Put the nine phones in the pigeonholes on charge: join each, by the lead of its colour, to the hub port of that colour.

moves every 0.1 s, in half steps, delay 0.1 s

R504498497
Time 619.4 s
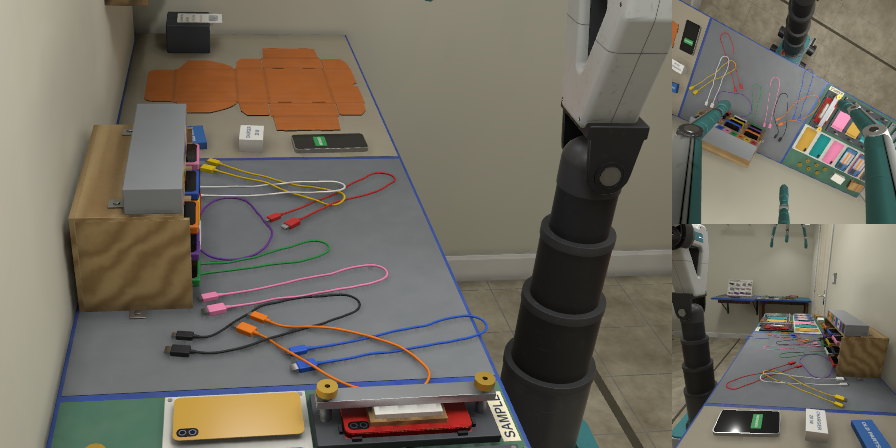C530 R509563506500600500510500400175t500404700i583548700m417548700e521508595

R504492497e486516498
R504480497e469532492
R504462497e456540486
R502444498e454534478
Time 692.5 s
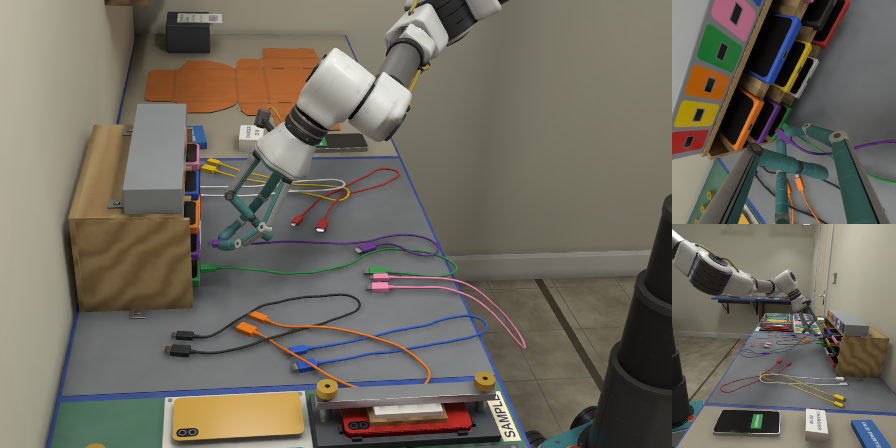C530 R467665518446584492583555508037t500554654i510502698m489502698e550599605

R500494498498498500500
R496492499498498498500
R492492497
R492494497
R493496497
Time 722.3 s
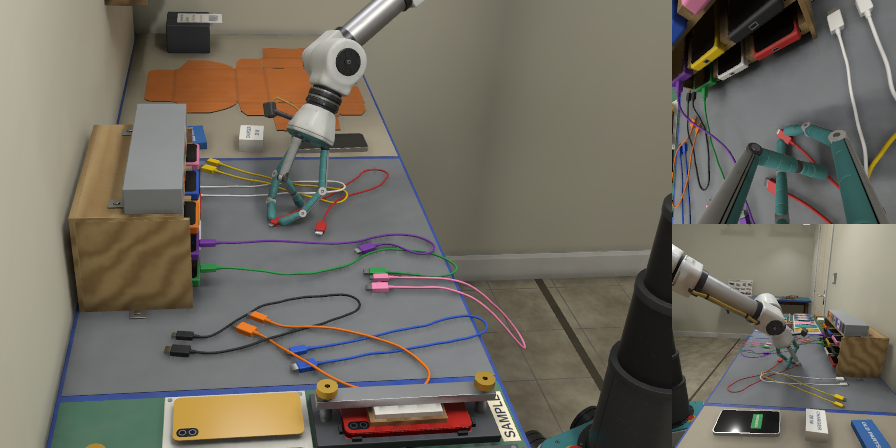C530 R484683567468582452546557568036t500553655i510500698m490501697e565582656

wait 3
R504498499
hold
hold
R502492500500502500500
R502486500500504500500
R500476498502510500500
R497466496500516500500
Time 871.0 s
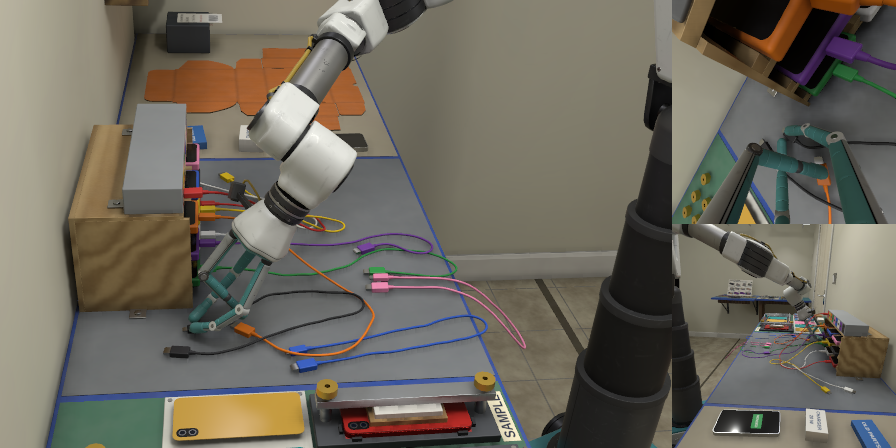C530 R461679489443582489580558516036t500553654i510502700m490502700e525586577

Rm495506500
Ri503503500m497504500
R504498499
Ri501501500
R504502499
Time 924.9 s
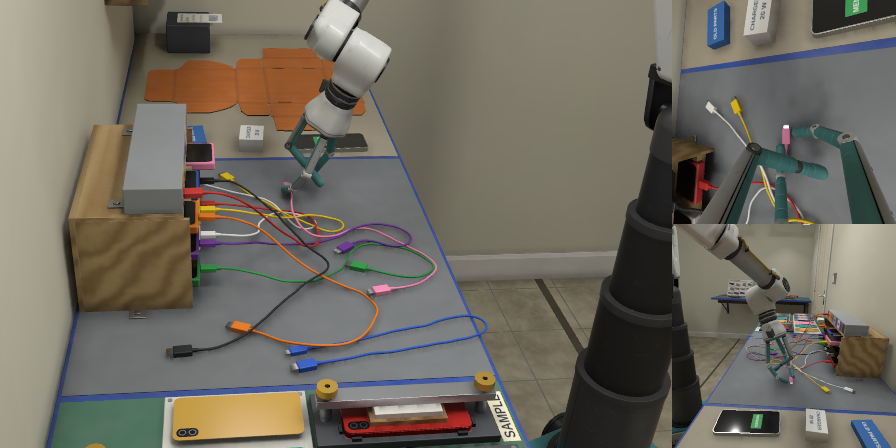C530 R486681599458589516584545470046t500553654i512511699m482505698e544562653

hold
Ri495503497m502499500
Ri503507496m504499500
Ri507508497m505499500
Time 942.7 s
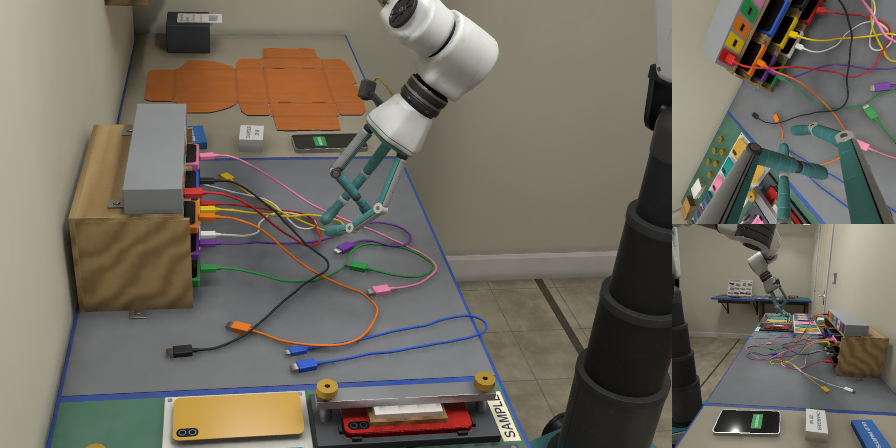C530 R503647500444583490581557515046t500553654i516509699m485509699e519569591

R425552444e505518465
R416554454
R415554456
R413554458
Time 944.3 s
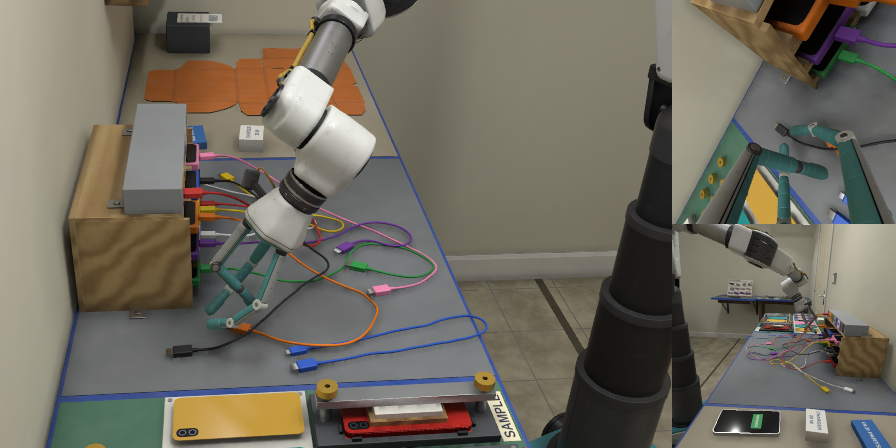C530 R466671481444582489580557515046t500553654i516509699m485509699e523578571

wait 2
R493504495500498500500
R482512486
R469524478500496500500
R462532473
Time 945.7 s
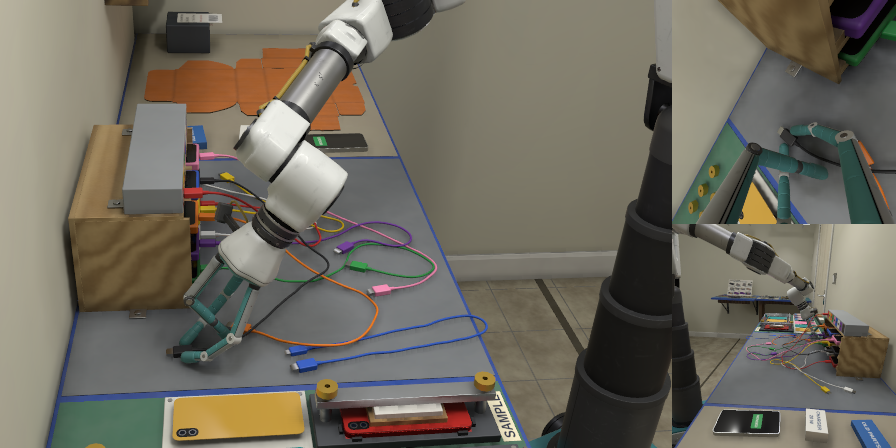C530 R458681476444582487580558517045t500553654i516508699m485508699e527584562

Ri499503501m499502502
Ri498505502m498503503
R500508500i497507503m497505504
R500508500i497508503m496507504
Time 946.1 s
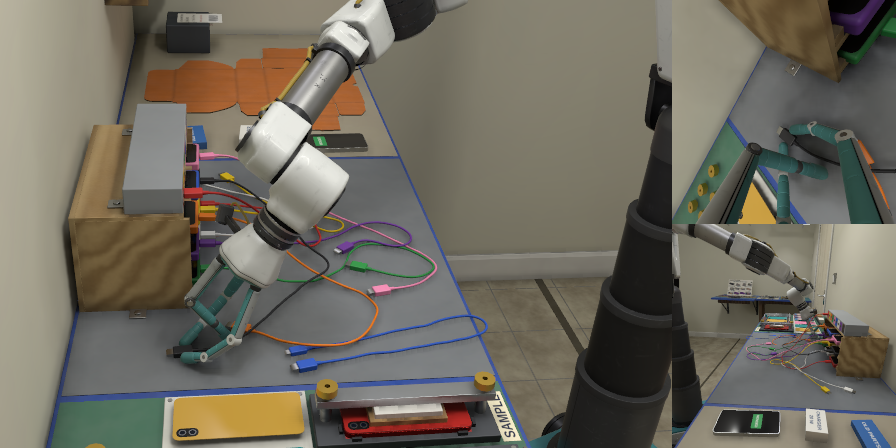C530 R459681476443581487580558517044t500553654i516507699m486507699e527584561

Ri496510502m495508503
Ri496511500m494509501
Ri488494497m512493497
Ri478487491m523487491
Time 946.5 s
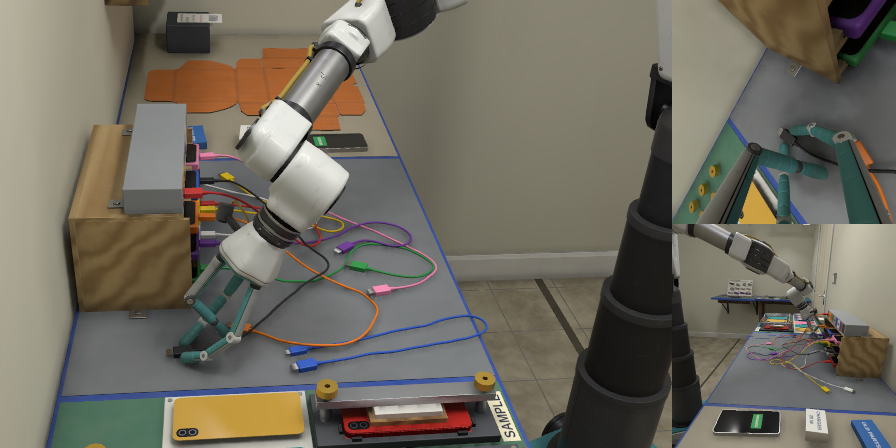C530 R458681476443581487580558517045t500553654i514509700m484509700e528584561

Ri481489492m521488492
Ri483498494m518498494
Rm517501495
hold
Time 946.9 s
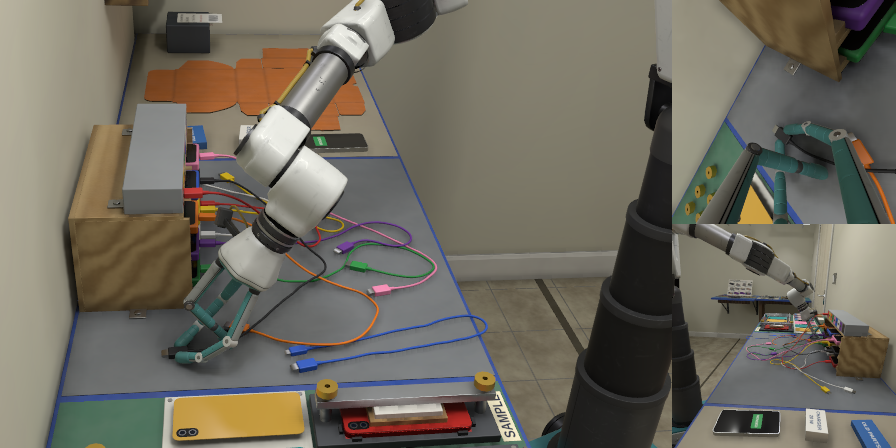C530 R458683476444582487580558517038t500553654i512500698m488500698e528584561

hold
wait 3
R506492501
R508484501502502500500
R512472500
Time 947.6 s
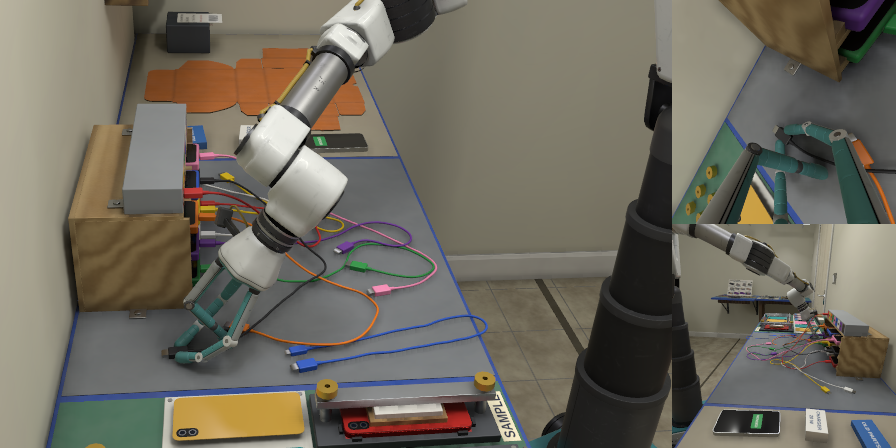C530 R458683476443581487580558517039t500553654i512500698m488500698e528584561

R516460500500504500500
R525446502500506500500
R533436507500510500500e481468519
R544428514500516500500
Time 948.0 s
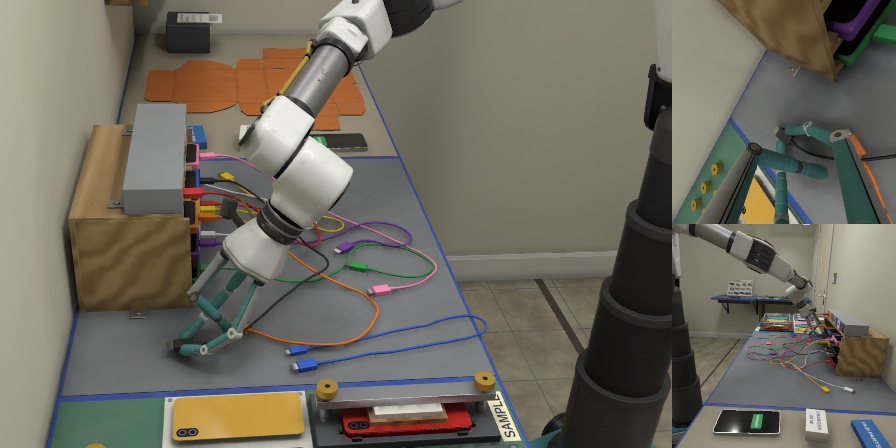C530 R460678476443582489580558516039t500553654i512501699m488502699e526582563

R556426520500520500500
R565424527500526500500
R573424532500530500500
R576422537502534500500
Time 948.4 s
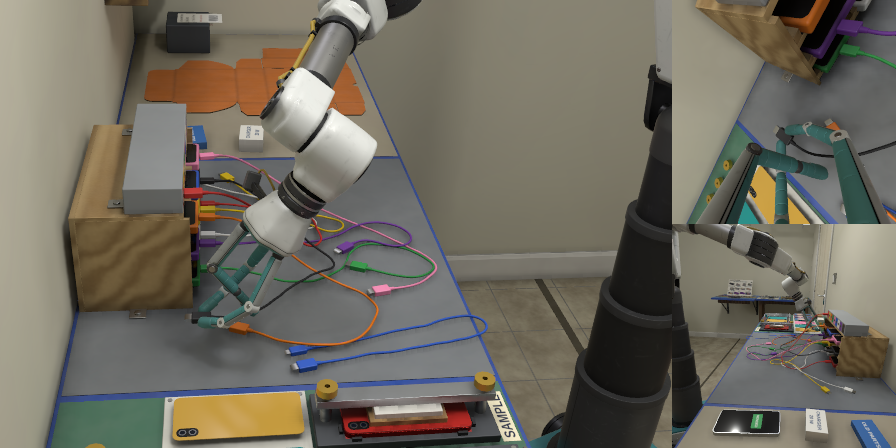C530 R467668479443582493581558509039t500553654i512501699m488502699e523577567

R579424543502536500500
R574424552502540500500
R566426563502544500500
R555428575500548500500
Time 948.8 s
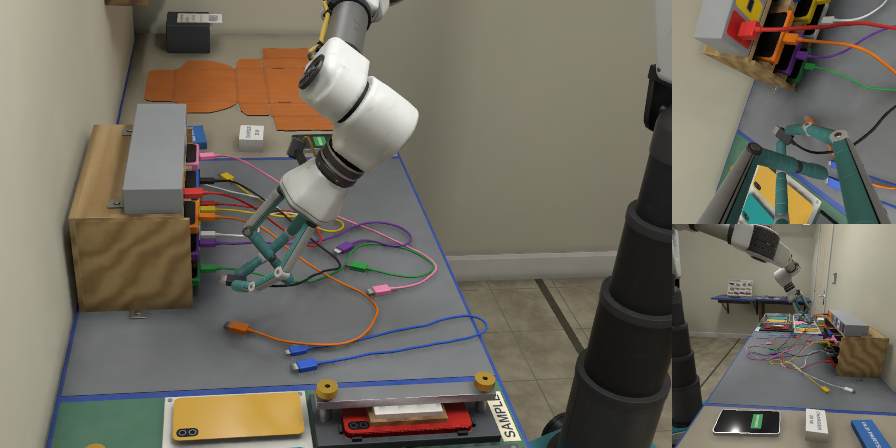C530 R479655487442582505581558492039t500553654i512501699m488502699e521572570

R545432584500550500500
R538434592500550500500e487470532
R532438596502552500500e485456533
R527442601502550500500e483444535
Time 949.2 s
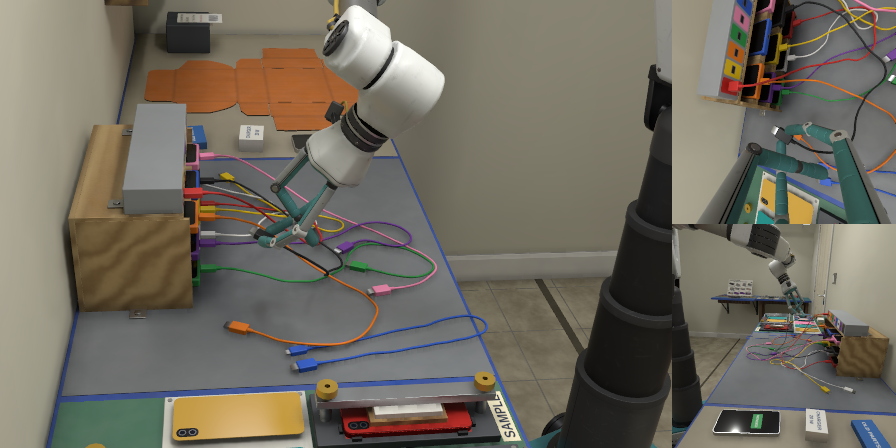C530 R486645500446582519577558471039t500553654i512501699m488502699e519568575

R520448606502546500500e482436545
R510458612502540500500e482430559
R499466619502534500500e486442573
R490476623502528498500
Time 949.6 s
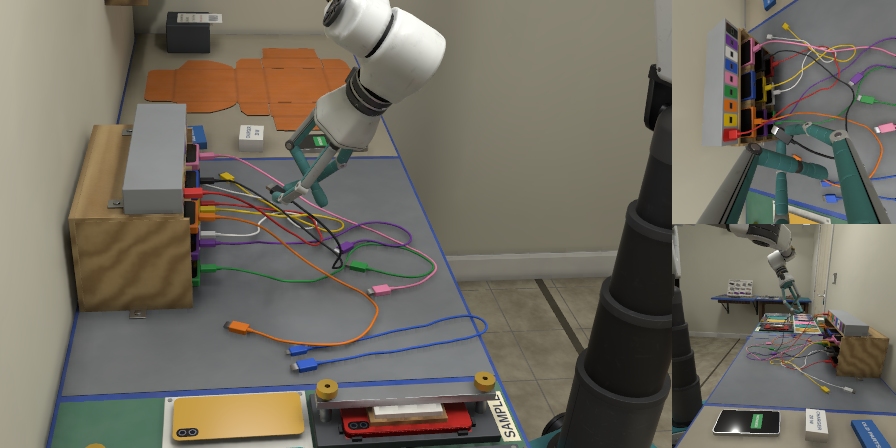C530 R489639514450582530569558456039t500553654i512501699m488502699e517561580

R484482624502524498500
R481486622500520498500
R480488622
R477492619500504500500
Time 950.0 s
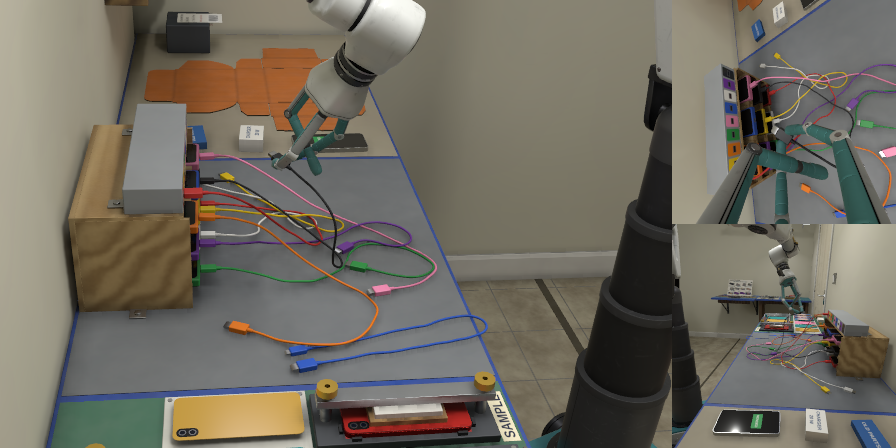C530 R488636533456582536563557448039t500553654i512501699m488502699e516556594

R473494617502494500500
R470496614502482500500
R468496612502474500500e538480632
R466498610500468500500e547474639
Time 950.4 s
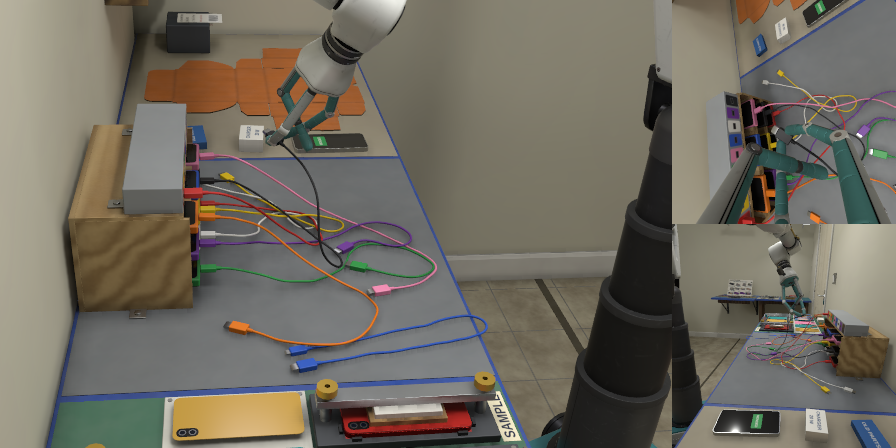C530 R483635553455582535564557449039t500553654i512501699m488502699e520553616

R465498608500464502500e557482639
R462500601500460502500e565488638
R459502591500456502500
R454504575500452500500
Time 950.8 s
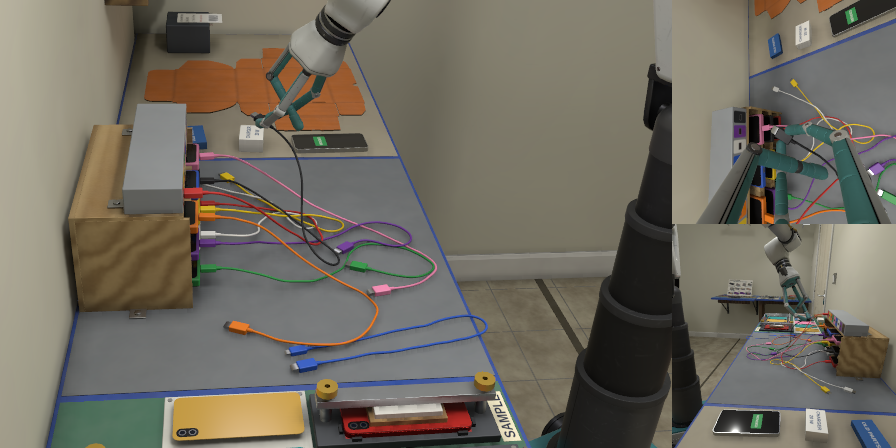C530 R477636569449582526572557462039t500553654i512501699m488502699e529551636

R452504558500450500500
R453506541500448500500
R451508527500448500500
R448508516498448498500
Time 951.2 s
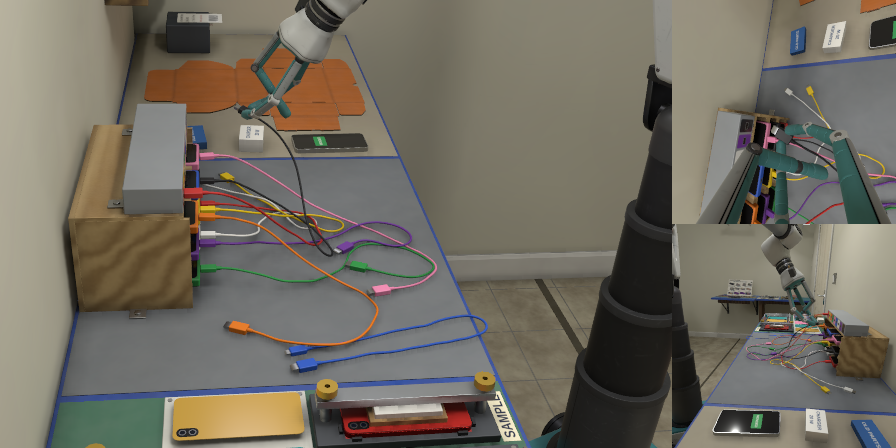C530 R469637577444582513580557482039t500553654i512501699m488502699e538550649

R444508506498450498500
R447506496495458497500
R452504487495466495500
R461502481495474495500
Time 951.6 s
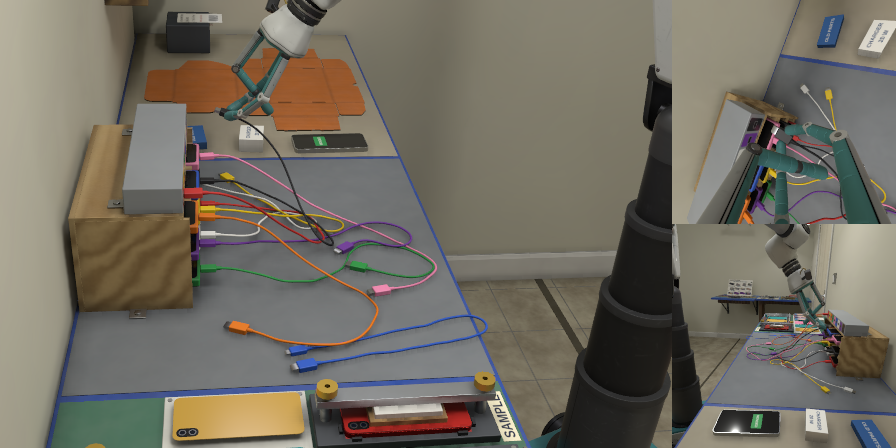C530 R461639577445583498583555501039t500553654i512501699m488502699e542550653

R469500482495480495500
R480500485495486497500
R486498490
R493498493498494498500
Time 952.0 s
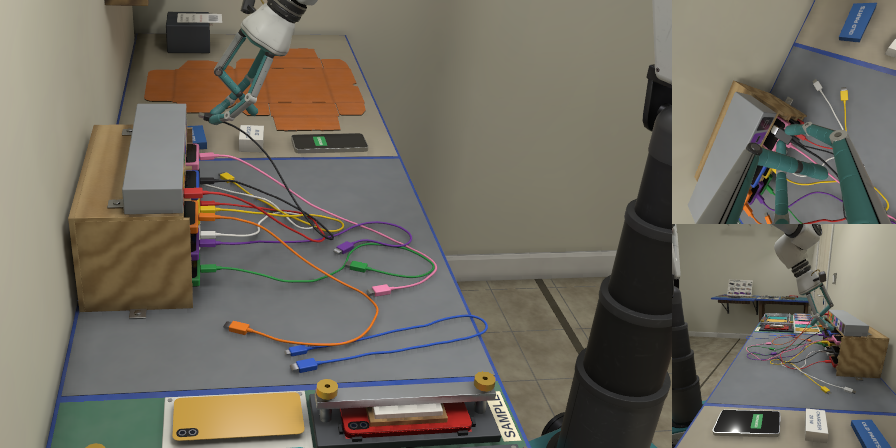C530 R456639575448585490584553509039t500553654i512501699m488502699e541550652

hold
hold
hold
hold
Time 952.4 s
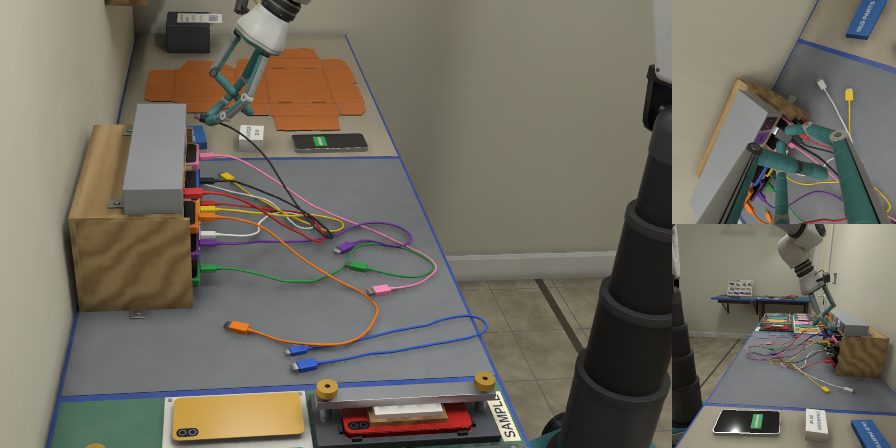C530 R455639574448585489584553510039t500553654i512501699m488502699e541550652

hold
R498500498501504490500
R491500495499506482500
R487500494499506480500
R487498494
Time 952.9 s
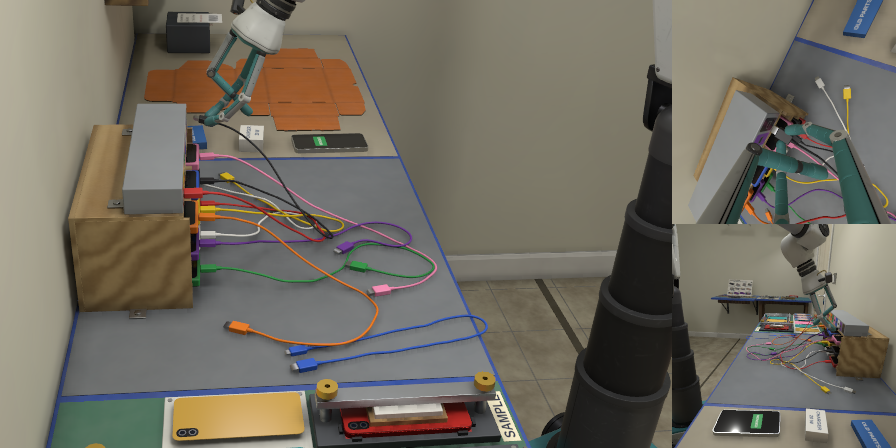C530 R454640574453587489587548508039t500553654i512501699m488502699e540550651

R491496495
R493496497
R495496497
R495498497
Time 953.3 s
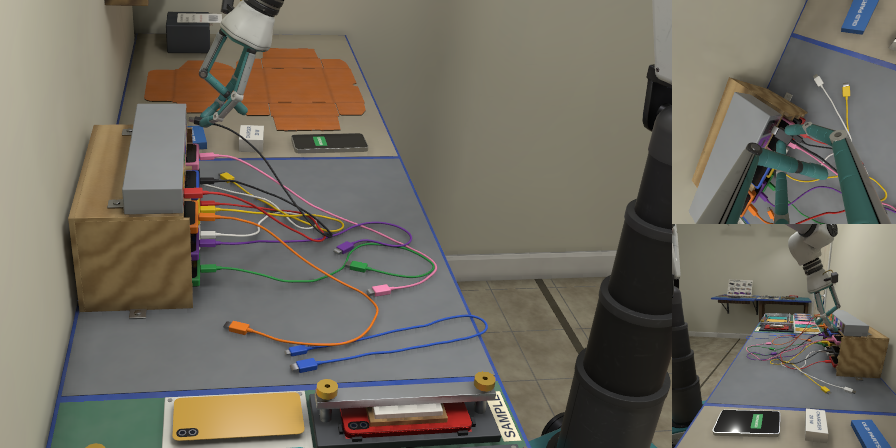C530 R452640573456589490589544507039t500553654i512501699m488502699e538551648

R495498497
R496496499
R496496499
R496496499
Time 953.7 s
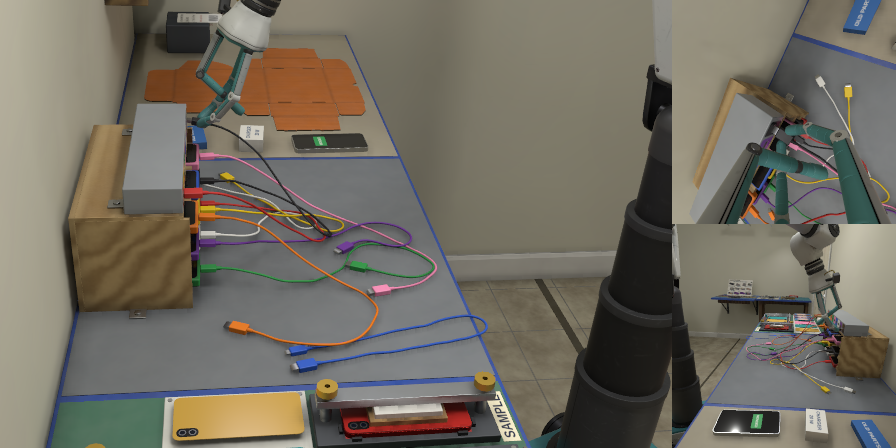C530 R451640573457589490589544507039t500553654i512502699m488503699e537551648

R495494497
R495492497
R493492497
R493490497
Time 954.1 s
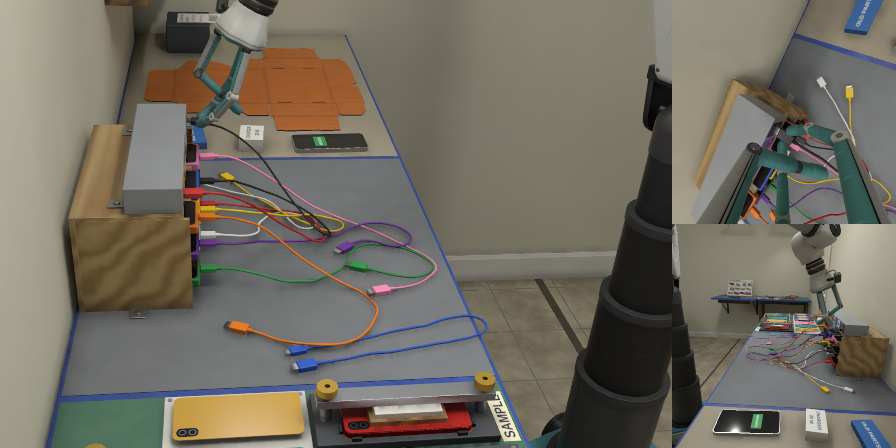C530 R450640573457590490589544507039t500553654i512504699m488504699e537551647

hold
hold
hold
hold
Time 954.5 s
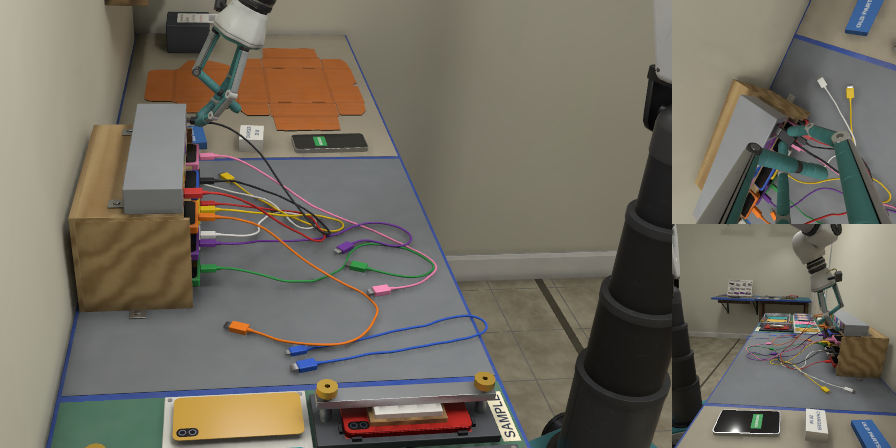C530 R450639573457590490590544507040t500553654i512506699m488505699e536551647

R498494498
R496492501
R494492499
R492492499
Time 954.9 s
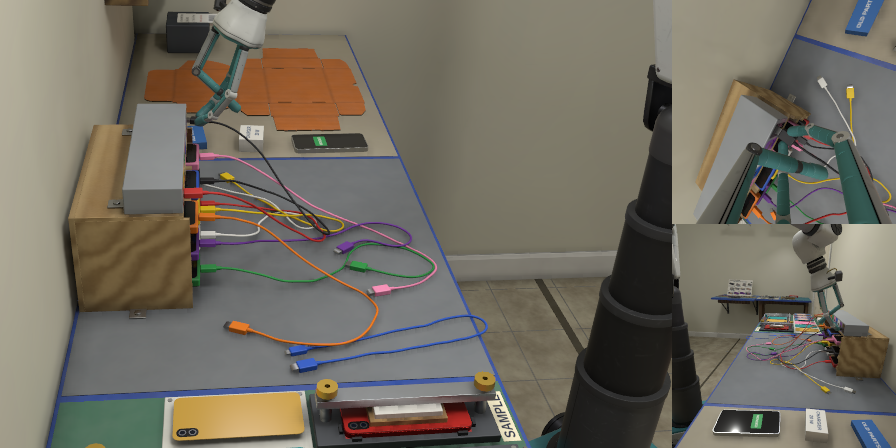C530 R450639573457590490590544507040t500553654i512506699m487506699e536551647

R492494497
R490494497e495492495
Re495496493
R494496499500500502500
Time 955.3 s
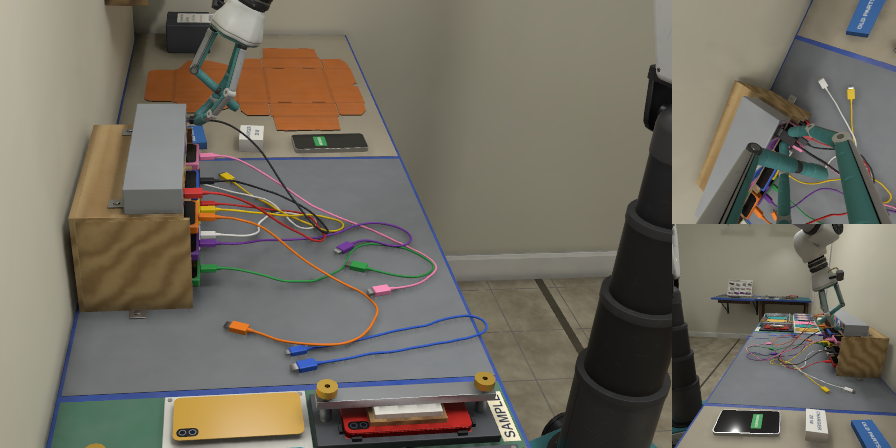C530 R449638573457590490590544507041t500553654i512507699m488508699e536550646

hold
R496496499
hold
hold
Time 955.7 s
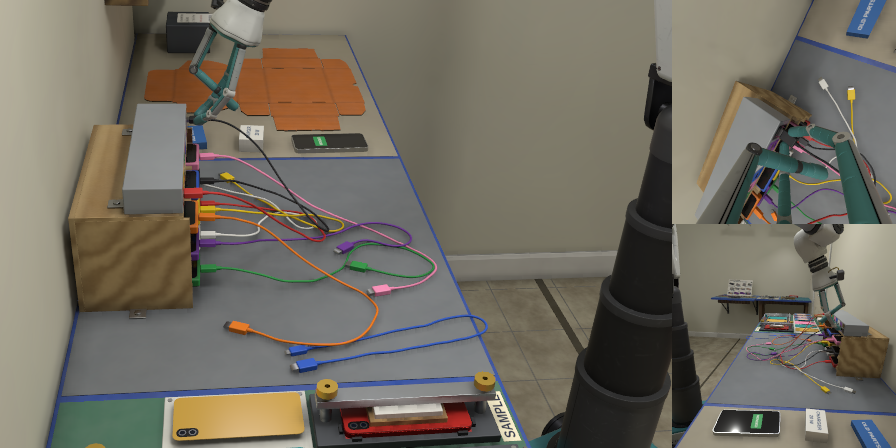C530 R449638573457590490590544508041t500553654i512507699m488508699e536550646

hold
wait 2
R493496497
R492496497
R490496497
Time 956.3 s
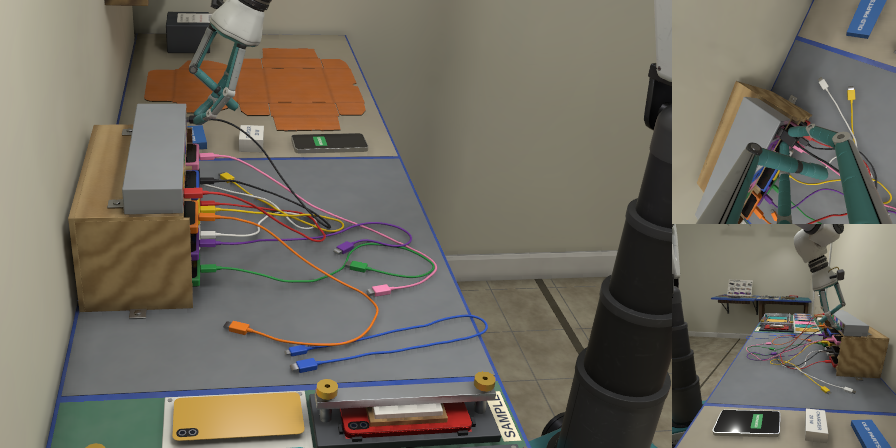C530 R449638573457590490590544508042t500553654i512508699m488508699e536550646

hold
R492496497
hold
hold
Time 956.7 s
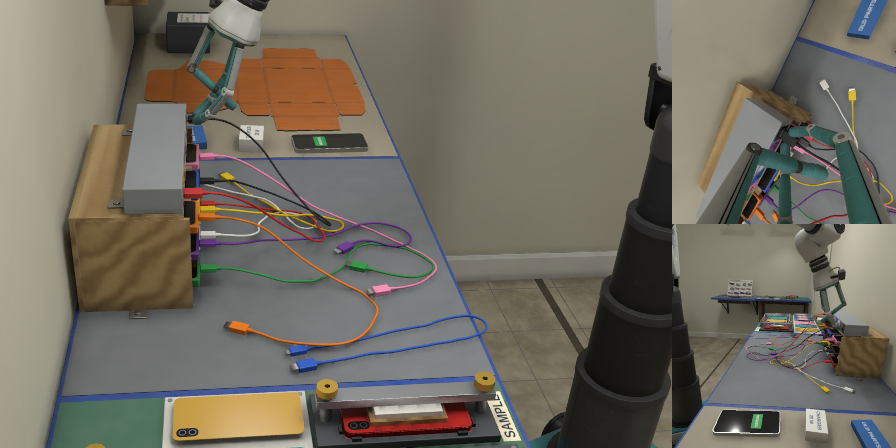C530 R448638573457590490590544507042t500553654i512508699m488509700e535550646

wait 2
R493496497
hold
R491496495
R489496496
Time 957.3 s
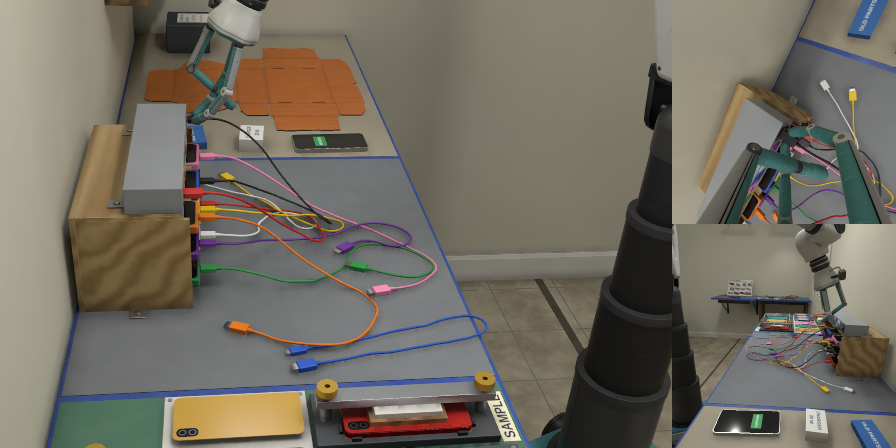C530 R448638573457590490590544507042t500553654i512508699m488510700e535550645

R489496496
R490496497
hold
hold
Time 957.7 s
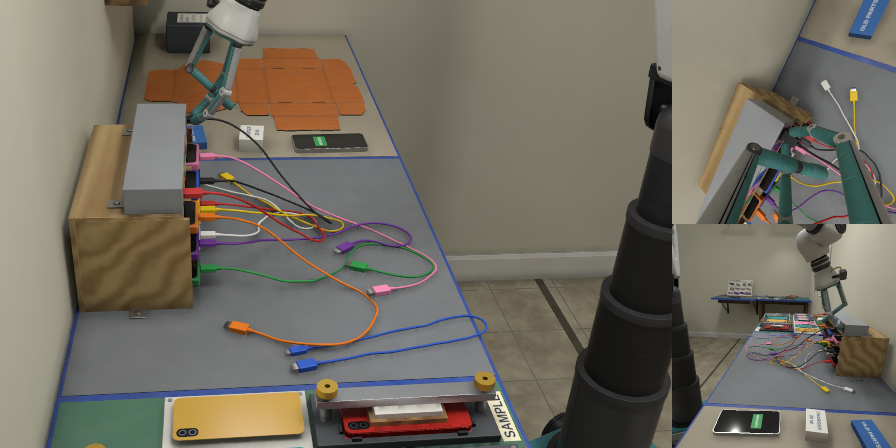C530 R447638573457590490590544507043t500553654i513509699m488510700e535550645

hold
R498498498
R502500498
R504500499
R504500499
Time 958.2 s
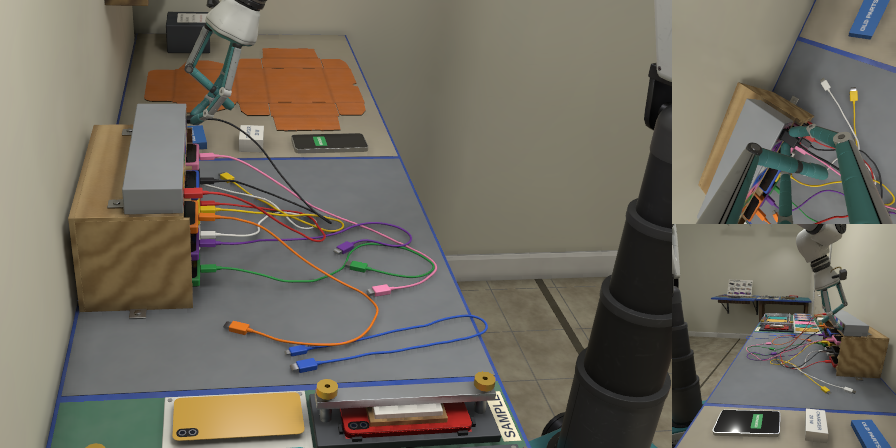C530 R447638573457590490590544507043t500553654i513508699m488510700e535550645

R504498499
hold
hold
hold
Ri504502500m496502500
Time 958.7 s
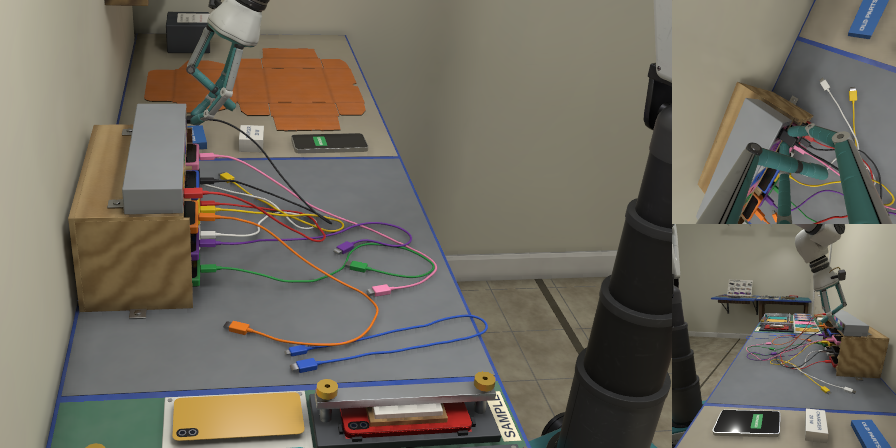C530 R448638573457590490589544507041t500553654i512506699m487508700e535550646

Ri505503500m495503500
Ri506504500m494504500
Ri502502500m497502500
Ri499500500m501499500
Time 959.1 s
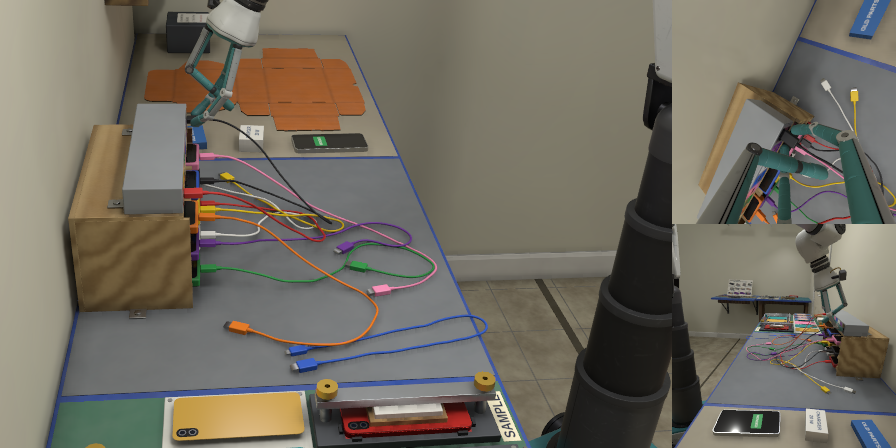C530 R447638573456589490589544507050t500553654i518510699m482512700e535550646

Ri498499500m503497500
hold
R504498499
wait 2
R506492499
R510486499
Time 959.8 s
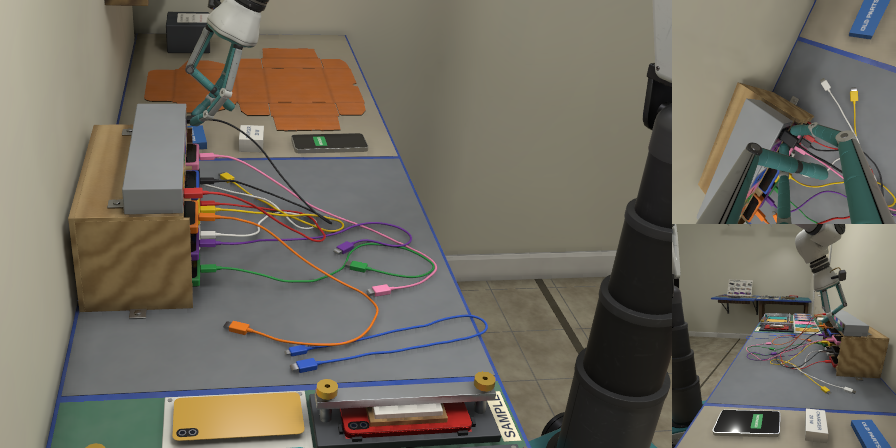C530 R447638573456589490589545507046t500553654i516509699m485509700e535550646

R520476501
R537470503
R566464498
R595464488500504502500
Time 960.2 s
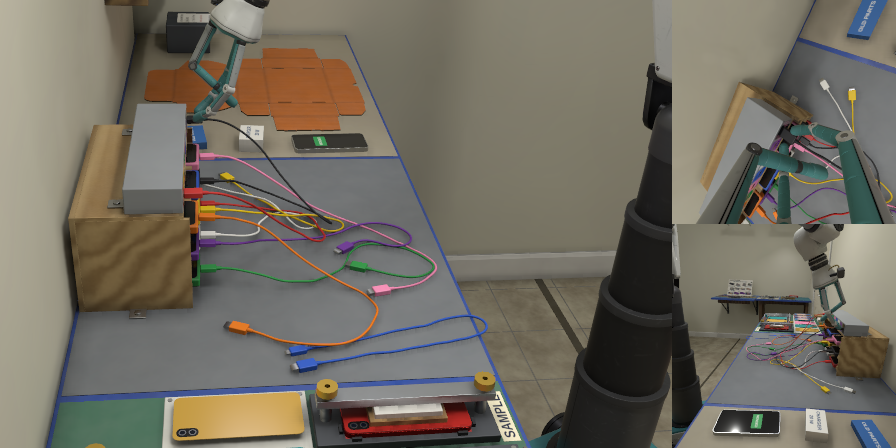C530 R450636573456589490589545507046t500553654i516509699m485509700e538549648

R611474459502508502500
R613488427503514504500
R605504400503516506500e463500453
R596516383503518506500e445504425
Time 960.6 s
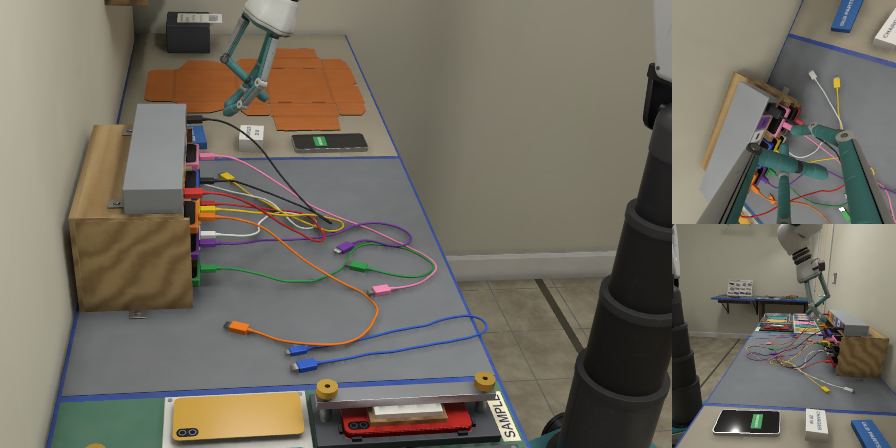C530 R465632567455589492589546504046t500553654i516509699m485509700e537548648

R591520377503520506500e435506404
R591520376503520506500
R591520376505522505500
R591522376505522507500
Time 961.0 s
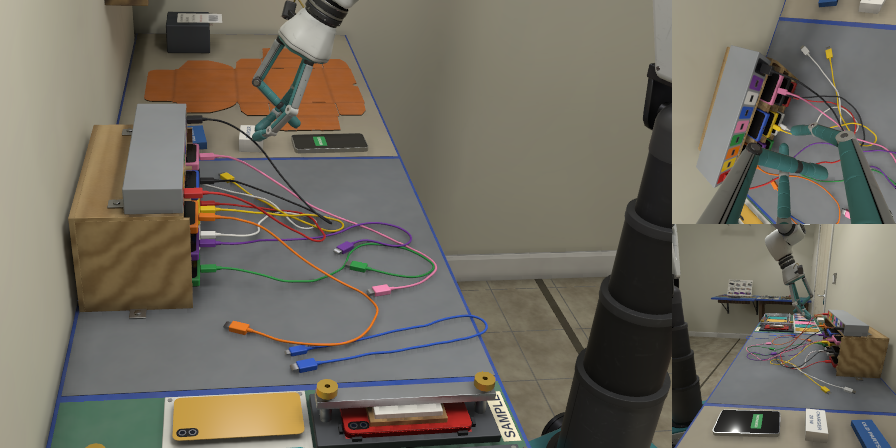C530 R478635550451587498587548496046t500553654i516509699m485509700e527550633

R589522374503522508500e443528349
R589522374503520508500e453530343
R589522376503520506500e463530342
R589522376503520506500e474534336
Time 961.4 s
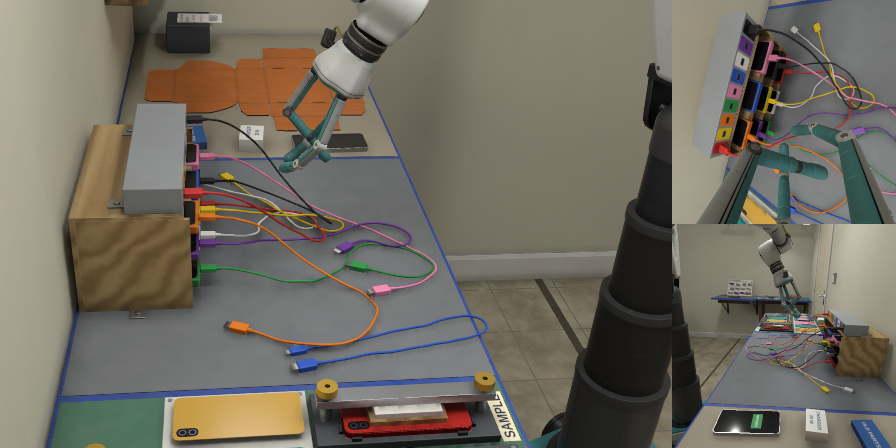C530 R489639533449586505585551488046t500553654i516509699m485509700e520553615

R583526377503520506500e487538330
R573532378503520508500
R546546388503518506500
R518558400503514506500
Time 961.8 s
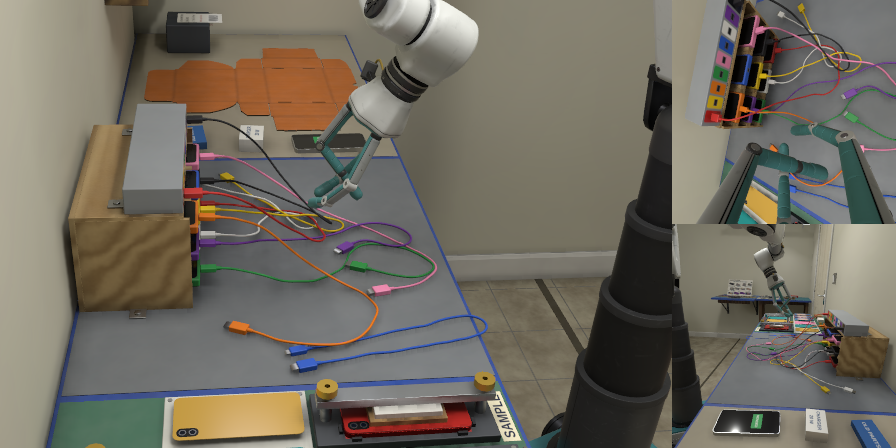C530 R502643513447584513581554480046t500553654i516509699m485509700e517560583

R486570417501512504500
R464576433501508504500
R451578442500506502500
R446576449500504502500
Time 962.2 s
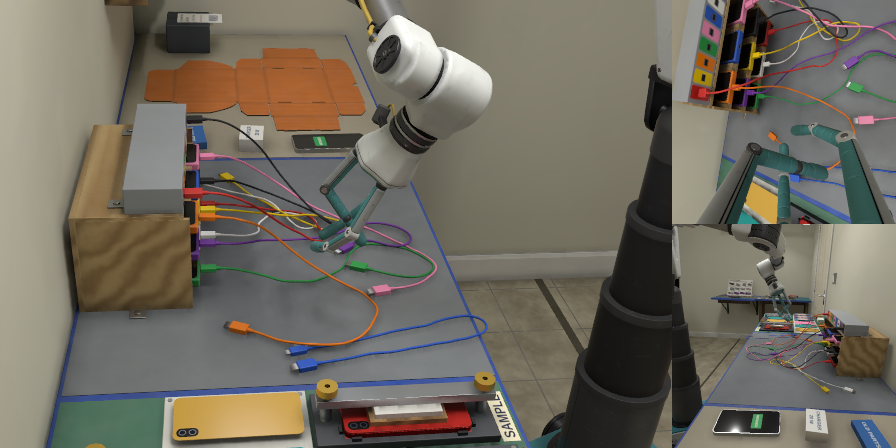C530 R500654501446583517579556475046t500553654i516509699m485509700e520567570

R449570455498504502500
R453564458498504502500
R463552465498504502500
R470542472
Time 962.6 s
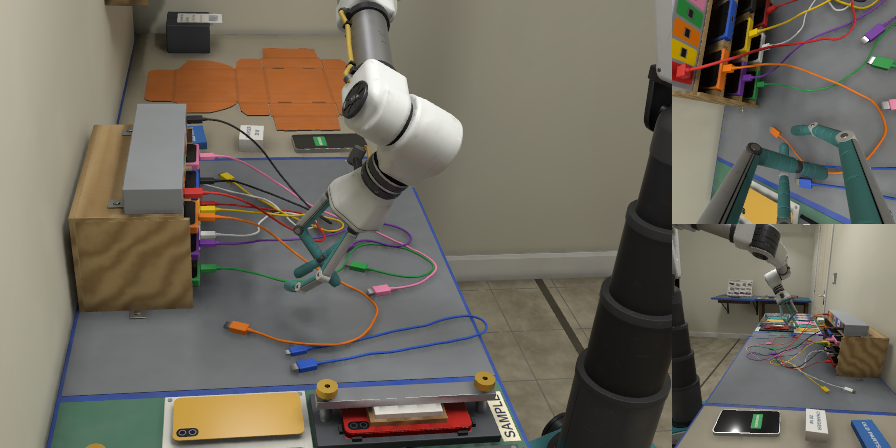C530 R492664495446582519578557473046t500553654i516509699m485509700e522572564

R479530479500502502500
R486520484
R491512491
R497506494
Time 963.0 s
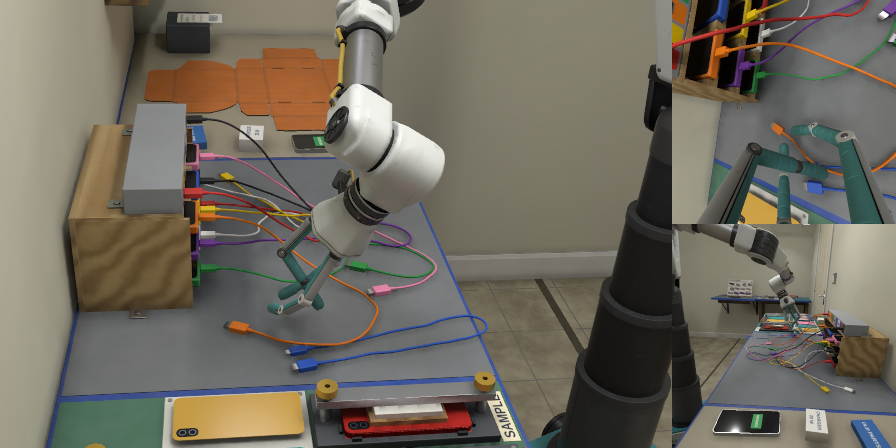C530 R488670491446582520577557472046t500553654i516509699m485509700e525575559

hold
R502500498
hold
hold
hold
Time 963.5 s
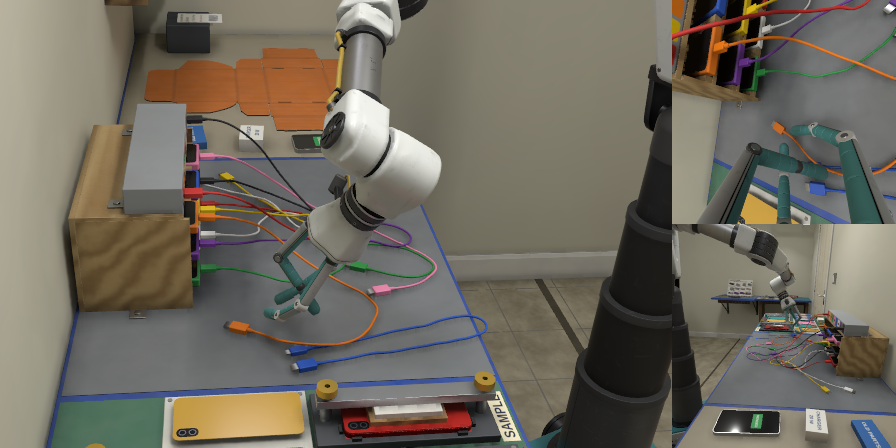C530 R487671490446582520577557472046t500553654i516509699m485509700e525576558

R490504499500498500500
R478512499500496500500
R460522500500492500500
R448530502500490500500
R450534501500490500500
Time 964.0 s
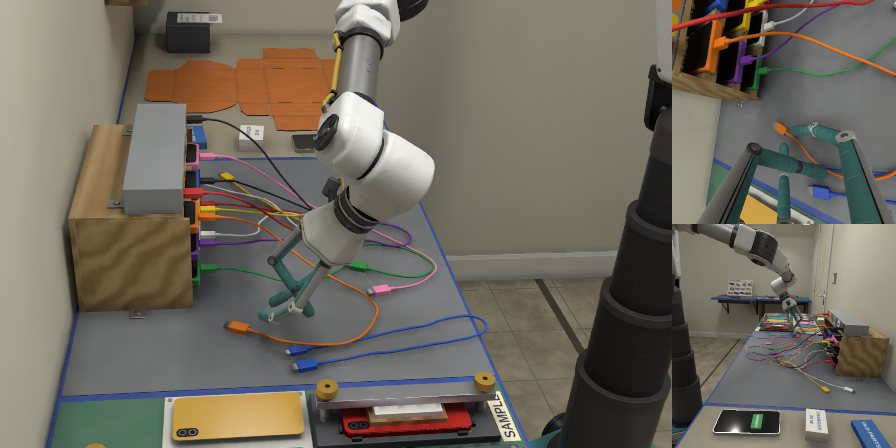C530 R483673490446582518578557474046t500553654i516509699m485509700e525577559

R460536500
R476534500
R488530498
R496526501500498502500
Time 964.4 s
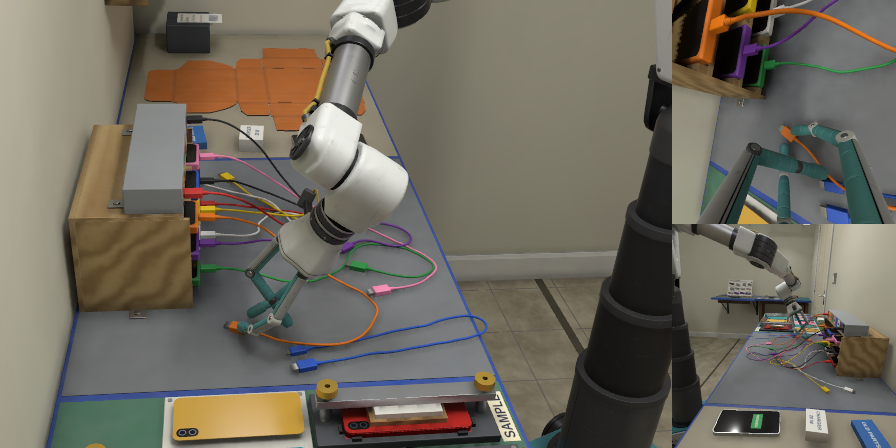C530 R477679490445582517579557477046t500553654i516509699m485509700e527579558

R500520500
R502514500
R502510500
Ri498501502m499502501
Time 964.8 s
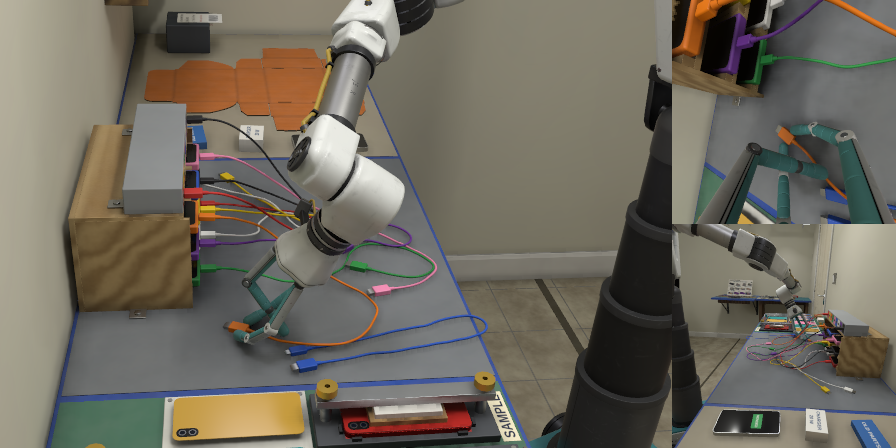C530 R477681490445582516578558477045t500553654i516508699m485507699e527580557

Ri497503502m499505501
Ri496506503m498507502
Ri497509503m498509503
R500508500i498511502m497511503
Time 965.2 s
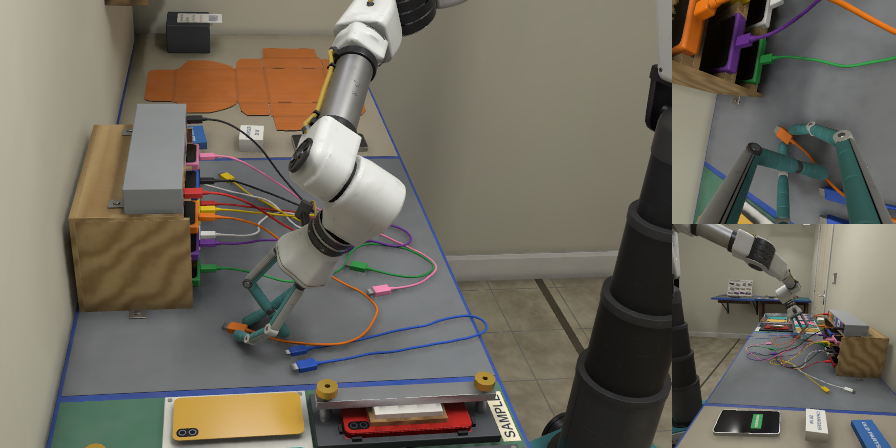C530 R477681490445582516578558477044t500553654i515506699m485507699e527581557

Ri499513501m498512502
Ri488494497m512493498
Ri478487491m522487491
Ri479489492m520489492
